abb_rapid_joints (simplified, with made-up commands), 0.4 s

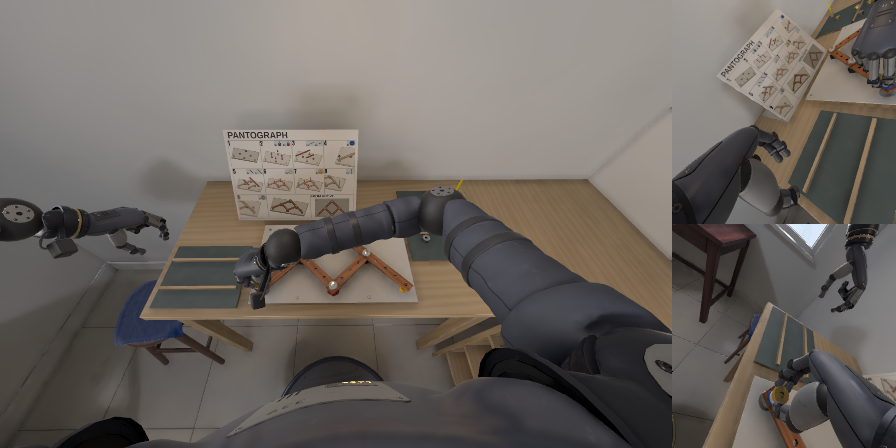R joints 68 9 -98 101 46 -51 35, 386 157 72, 0 0 -100, 36 93 0, 17, tips 14 31 124, 24 62 125, 6 63 125, -10 42 56, -22 42 51. L joints 97 81 -114 95 115 -42 -43, 502 413 151, 0 0 -100, -74 68 0, 41, tips 15 -19 124, 24 -75 125, 6 -75 125, -10 -40 65, -21 -39 59. Torso joints 736. Base. Head -9 53. Camera 124 -10 640, 60 -9 -80, -15 -99 0
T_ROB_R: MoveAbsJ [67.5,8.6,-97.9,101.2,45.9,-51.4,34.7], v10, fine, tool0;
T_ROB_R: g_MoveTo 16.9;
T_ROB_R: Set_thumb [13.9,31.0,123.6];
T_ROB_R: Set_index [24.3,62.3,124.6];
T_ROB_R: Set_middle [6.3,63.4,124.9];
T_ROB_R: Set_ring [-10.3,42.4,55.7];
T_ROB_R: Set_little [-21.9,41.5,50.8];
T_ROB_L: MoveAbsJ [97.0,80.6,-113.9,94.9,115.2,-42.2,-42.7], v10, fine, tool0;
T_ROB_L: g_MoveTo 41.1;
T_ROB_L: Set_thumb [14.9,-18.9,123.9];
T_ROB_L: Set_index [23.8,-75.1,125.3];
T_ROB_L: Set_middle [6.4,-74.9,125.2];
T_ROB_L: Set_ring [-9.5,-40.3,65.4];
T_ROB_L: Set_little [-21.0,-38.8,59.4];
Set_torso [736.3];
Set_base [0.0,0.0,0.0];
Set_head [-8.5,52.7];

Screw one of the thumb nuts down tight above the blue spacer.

T_ROB_R: MoveAbsJ [55.0,-0.7,-92.0,102.1,19.3,-88.7,78.7], v150, fine, tool0;
T_ROB_R: g_MoveTo 2.4;
T_ROB_R: Set_thumb [18.7,54.9,114.6];
T_ROB_R: Set_index [21.5,49.2,119.6];
T_ROB_R: Set_middle [5.1,49.9,118.9];
T_ROB_R: Set_ring [-10.6,42.1,56.0];
T_ROB_R: Set_little [-21.6,41.5,50.8];
T_ROB_L: MoveAbsJ [97.0,80.6,-113.9,94.8,115.3,-42.2,-42.8], v10, fine, tool0;
T_ROB_L: g_MoveTo 41.4;
T_ROB_L: Set_thumb [15.0,-18.7,123.9];
T_ROB_L: Set_index [23.8,-75.4,125.2];
T_ROB_L: Set_middle [6.4,-75.0,125.1];
T_ROB_L: Set_ring [-9.6,-40.3,65.2];
T_ROB_L: Set_little [-21.4,-39.5,58.7];
